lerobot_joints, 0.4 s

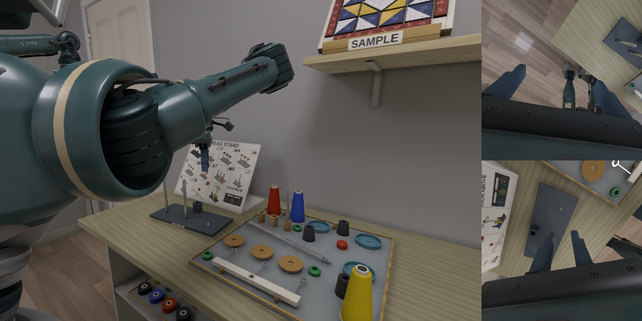R joints 116 34 -117 94 -69 77 128, 489 -164 1031, 1 1 -100, -97 -26 -1, 30. L joints 136 41 -118 72 -60 104 -154, 494 308 1231, 0 0 -100, 0 -100 0, 110. Torso joints 412. Base. Camera -224 -430 1217, 96 20 -22, 20 -98 -1
{"right_j1.pos": 116.2, "right_j2.pos": 34.1, "right_j3.pos": -117.1, "right_j4.pos": 94.3, "right_j5.pos": -69.3, "right_j6.pos": 76.9, "right_j7.pos": 127.8, "right_grip.pos": 27, "left_j1.pos": 135.8, "left_j2.pos": 41.1, "left_j3.pos": -118.5, "left_j4.pos": 72.1, "left_j5.pos": -59.7, "left_j6.pos": 104.1, "left_j7.pos": -153.8, "left_grip.pos": 100, "t1.pos": 411.7, "forward.pos": 0.0, "left.pos": 0.0, "turn_left.pos": 0.0}

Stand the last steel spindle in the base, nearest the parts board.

{"right_j1.pos": 118.4, "right_j2.pos": 41.5, "right_j3.pos": -117.7, "right_j4.pos": 97.0, "right_j5.pos": -70.1, "right_j6.pos": 79.6, "right_j7.pos": 105.7, "right_grip.pos": 27, "left_j1.pos": 135.9, "left_j2.pos": 41.1, "left_j3.pos": -118.5, "left_j4.pos": 72.0, "left_j5.pos": -59.7, "left_j6.pos": 104.2, "left_j7.pos": -153.8, "left_grip.pos": 100, "t1.pos": 411.1, "forward.pos": 0.0, "left.pos": 0.0, "turn_left.pos": 0.0}
